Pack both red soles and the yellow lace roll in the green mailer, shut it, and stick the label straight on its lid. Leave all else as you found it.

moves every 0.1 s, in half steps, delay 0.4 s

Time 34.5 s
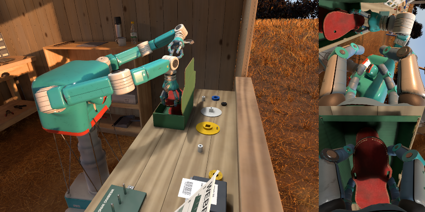C527 R507622495500600500455500589086t500455624i541500623m500555626r442500625e454572446 L516568550473550417556439445040t500527623i527500623m500473623r474500623e467571614

R504556500i471491492m501480500r529490499
R502548498i471491492m501480500r529490499
R500538498i471491492m501480500r529490499e502518500
R498524500t500510499i485497498m501490501r515497501e502508502
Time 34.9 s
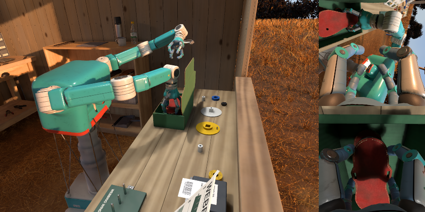C527 R509636495500600500455500589086t500455624i541500623m500555626r442500625e455580446 L516568550473550417556439445040t500527623i527500623m500473623r474500623e467571614

R498508502500498500500t500499500i500500501m500500501r500500501
Rt500499500i501500500m500501500r499500500
R498498500500500500500t500498499i502500499m500502500r498500500
Rt500498499i502500499m500502500r498500500
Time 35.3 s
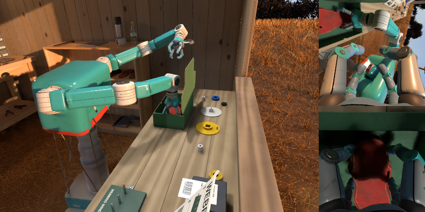C527 R509645495500600500455500589087t500455624i542500623m500555626r442500625e455584447 L516568550473550418556439445040t500527623i527500623m500473623r474500623e467571614

Rt500489499i510500499m500508500r493500500
Rt500477499i527500499m500512499r490500499
Rt500479500i528500499m500511498
Rt500489500i518500499m500506498
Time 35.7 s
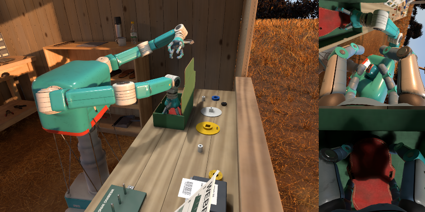C527 R509646495500600500454500589095t500451623i545500623m500560626r437500625e455584447 L516568550473550417556439445040t500527623i527500623m500473623r474500623e467571614

Rt500496500
hold
Ri499500500
hold
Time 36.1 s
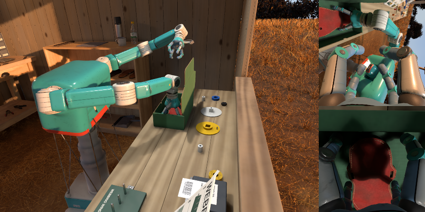C527 R509646495500600500454500589126t500429623i573500623m500572624r427500624e455584447 L516568550473550417556439445040t500527623i527500623m500473623r474500623e467571614

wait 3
R498462500
R496424500
R494400500500502500500
R490400495500508500500t500505500i495500500m500496499r504500499
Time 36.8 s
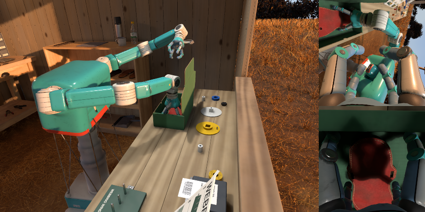C527 R509646495500600500454500589126t500427623i573500623m500572624r427500624e455584447 L516568550473550417556439445040t500527623i527500623m500473623r474500623e467571614

R481422487500520500500t500513500i487500500m500488499r512500499
R472452478500532498500t500512500i487500500r511500499e495462456
R468472472500536498500t500510500i488500500m500489500r511500500
R466482467502536500500t500506500i488500500m500488500r512500500
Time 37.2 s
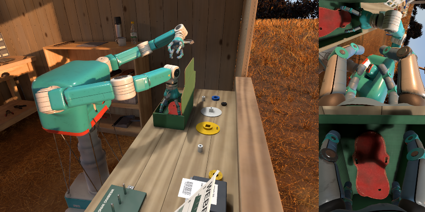C527 R508627495500600500457500590126t500429623i571500623m500571624r428500624e455575446 L516568550473550417556439445040t500527623i527500623m500473623r474500623e467571614

R469488462502538500500t500505500i488500500m500488500r512500500
R471492452500538500500t500504500i489500500m500488500r511500500
R474496440500536500500t500506500i495500500m500495500r505500500
R477500430500536498500t500507500i496500500m500495500r505500500
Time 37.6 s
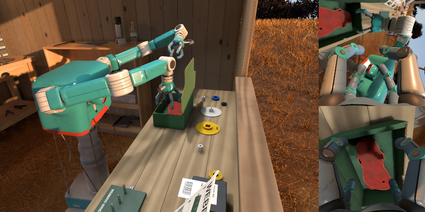C527 R502620489501600501481500598100t500443623i555500623m500556623r443500623e453568434 L516568550473550417556439445040t500527623i527500623m500473623r474500623e467571614

R482502422502538498500t500509500r504500500e477490430
R482502418502538500500t500501500i493500500m500493500r506500500
R482504412500536500500t500507499i482500497m500482497r518500497
R483508406500536500500t500500499i499500500m500499500r501500500
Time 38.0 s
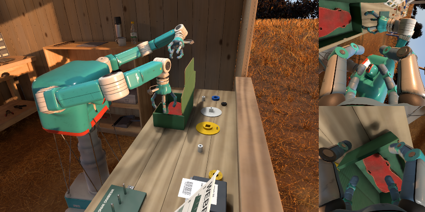C527 R497619476502600500509499600083t500450623i546500623m500547623r453500623e450567419 L516568550473550417556439445040t500527623i527500623m500473623r474500623e467571614

R485508405500536500500t500502500i505500501m500505501
R487508405500536498500i509500501m500509501r492500501e457498437
R487508403500538498500
R485508401500538500500t500501500
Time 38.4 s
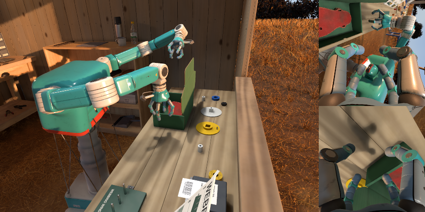C527 R493621456503600500537498593065t500456623i535500622m500535622r464500622e443566403 L516568550473550417556439445040t500527623i527500623m500473623r474500623e467571614

R485510401500536500500
R487510403500536498500
R485508403500536498500
R485508401500536498500e453502462
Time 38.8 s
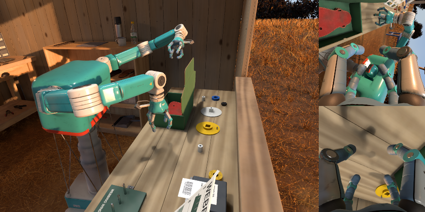C527 R491624435504600500562498578074t500456623i543500623m500544623r457500623e433567389 L516568550473550417556439445040t500527623i527500623m500473623r474500623e467571614

R487508407500534500500e458498471
R490506419502530500500
R492502451500520498500
R495500484
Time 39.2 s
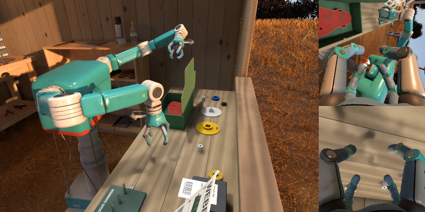C527 R488626413505600499581497558074t500456623i544500623m500544623r457500623e422568379 L516568550473550417556439445040t500527623i527500623m500473623r474500623e467571614

hold
hold
hold
hold
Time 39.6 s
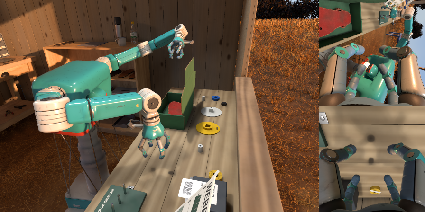C527 R487628401505600499589496545074t500456623i544500623m500544623r457500623e417568375 L516568550473550417556439445040t500527623i527500623m500473623r474500623e467571614

B504500500
B516500500
B531500500
B543500500
B549500500
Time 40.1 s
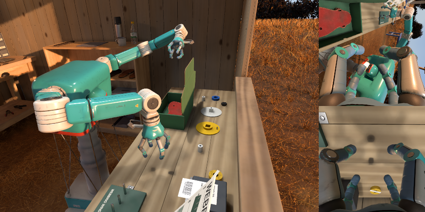C527 R487628401505600498589496546074t500456623i544500623m500544623r457500623e418568375 L516568550474550417556439445040t500527623i527500623m500473623r474500623e468571614

B548500500
B540500500
B528500500
R494494502500500500500
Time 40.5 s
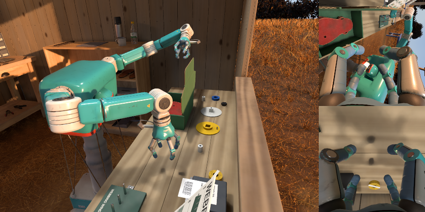C527 R502628399505600498589496546074t500456623i544500623m500544623r457500623e435568373 L532568547474550417556439445040t500527623i527500623m500473623r474500623e485571611

hold
hold
hold
hold
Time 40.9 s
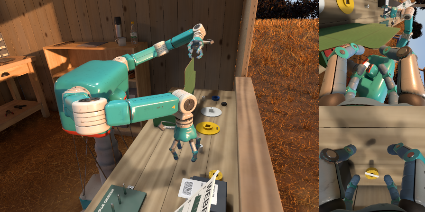C527 R517628396505600498589496546074t500456623i544500623m500544623r457500623e447568371 L547569545473550418557439445040t500527623i527500623m500473623r474500623e497571609

R498496500
hold
hold
hold
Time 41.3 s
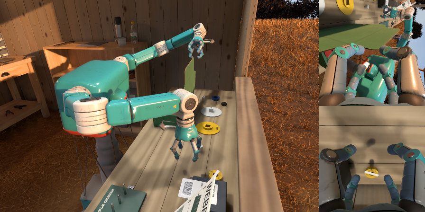C527 R517628396505600498589496546074t500456623i544500623m500544623r457500623e447568371 L546569545473550417556439445040t500527623i527500623m500473623r474500623e497571609

hold
R521510492
R547526483
R564536479
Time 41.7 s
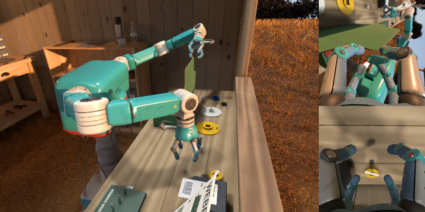C527 R517628396505600498589496546074t500456623i544500623m500544623r457500623e447568371 L546568545473550417556439445040t500527623i527500623m500473623r474500623e497571609

R568540477
R566540477
R560542478
R543538485
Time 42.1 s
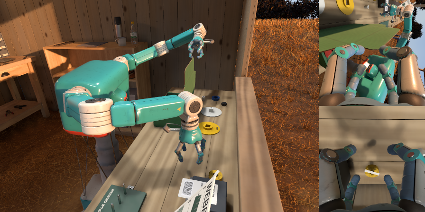C527 R524632394505600499589497546074t500456623i544500623m500544623r457500623e454572374 L546568545474550417556439445040t500527623i527500623m500473623r474500623e497571609

R525532492
R514530495
R510530495
R506518496
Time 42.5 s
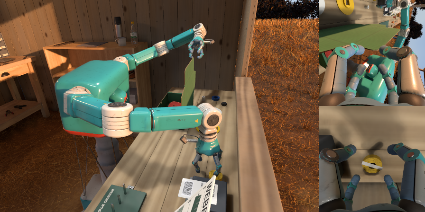C527 R538642389504600499589497546074t500456623i544500623m500544623r457500623e465580383 L546568545474550417556439445040t500527623i527500623m500473623r474500623e497571609

hold
hold
Rt500504500i496500500m500496500r504500500
Rt500512500i488500500m500488500r512500500
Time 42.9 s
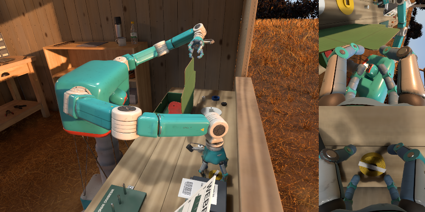C527 R541649388505600498589497546074t500456623i544500623m500544623r457500623e467584385 L546568545474550417556439445040t500527623i527500623m500473623r474500623e497571609

Rt500512500i488500500m500488500r512500500
Rt500512500i488500500m500488500r512500500
Rt500512500i488500500m500488500r512500500
Rt500512500i488500500m500488500r512500500
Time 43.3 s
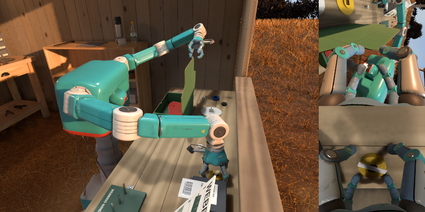C527 R542649388505600498589496546070t500458623i542500623m500542623r458500623e467584385 L546568545473550417556439445040t500527623i527500623m500473623r474500623e497571609

Rt500503498i496500498m500495498r504500498
Rt500507496i490500495m500489495r511500495
Rt500511494i483500492m500482492r517500492
Rt500512495
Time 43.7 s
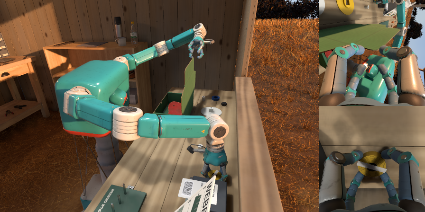C527 R542649388505600498589496546046t500471624i530500624m500531624r470500624e467584385 L546568545473550417556439445040t500527623i527500623m500473623r474500623e497571609

hold
hold
R485472507e489476489
R469448514500498500500
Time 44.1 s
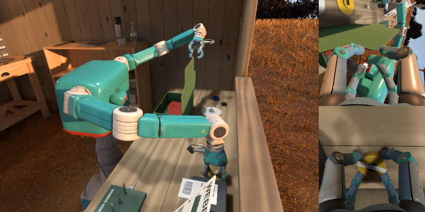C527 R541649388505600498589496546045t500472623i530500623m500530623r471500623e467584385 L546568545473550417556439445040t500527623i527500623m500473623r474500623e497571609

R456436527500492500500
R447444542500486500500
R441452562500476500500
R434462575500468502500
R432468581500466502500e473470486
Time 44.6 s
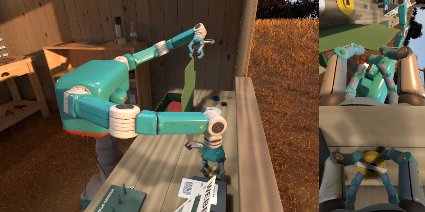C527 R537642390505600498588496547045t500472623i530500623m500530623r471500623e462578381 L546568545473550417556439445040t500527623i527500623m500473623r474500623e497570609

R434470583500466502500
R434470583500464502500
R434468583500464502500
R435470587500464502500
